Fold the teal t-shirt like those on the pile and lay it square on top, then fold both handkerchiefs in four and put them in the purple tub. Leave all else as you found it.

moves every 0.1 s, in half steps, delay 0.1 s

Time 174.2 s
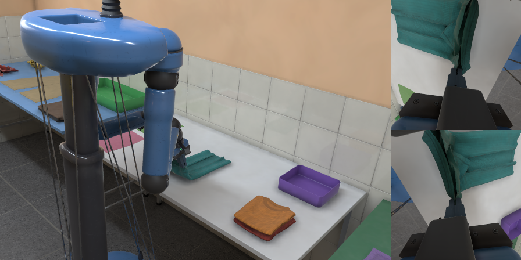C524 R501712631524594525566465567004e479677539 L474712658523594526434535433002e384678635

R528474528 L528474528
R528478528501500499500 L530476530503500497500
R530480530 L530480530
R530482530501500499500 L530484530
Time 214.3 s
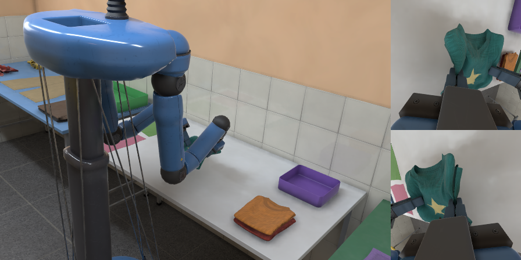C524 R528705646480587545570545444007e494680560 L505705668545587481557455431007e418680634

B493456504
B492453505
B491450505
L501500499 B491447505
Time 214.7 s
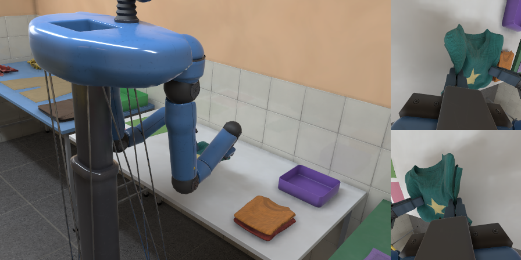C524 R538705633479587545571545445007e505680545 L514705655546587482558455432007e429680617

B490445504
B490445505
B491446505
B491446505
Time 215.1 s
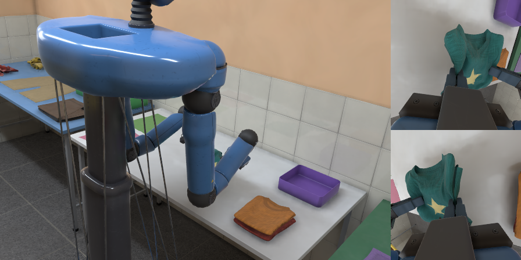C524 R553705612479587545571545447007e520680526 L529705634546587483559455433007e443680597

B491448505
B491450505
B492453504
B492456504
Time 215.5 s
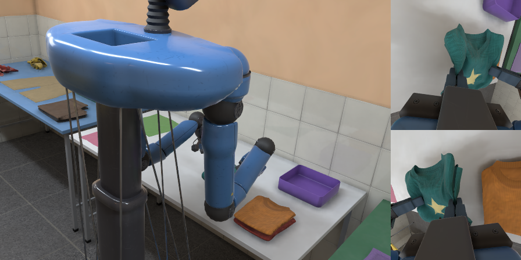C524 R567705595478587545572545448007e535680508 L542705616546587484560455434007e456680578

B493461504
B494466503
B495472502
B496477502
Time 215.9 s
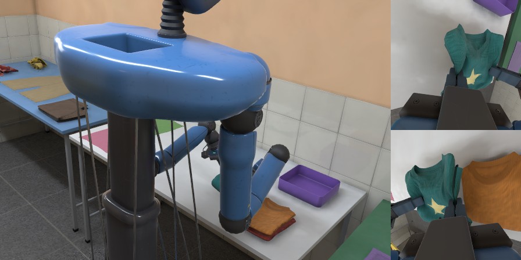C524 R576705583477587544573545448007e546680495 L551705605547587484561455434007e467680564

B497483502
B498489501
hold
hold
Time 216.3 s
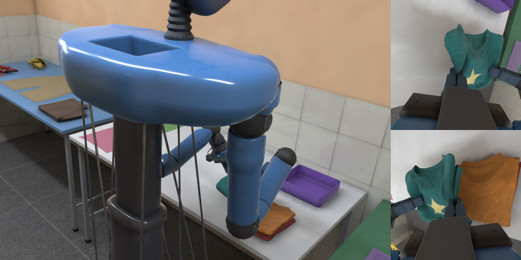C524 R581705577477587544573545449007e551680489 L556705599547587484561455435007e472680557

hold
hold
hold
hold
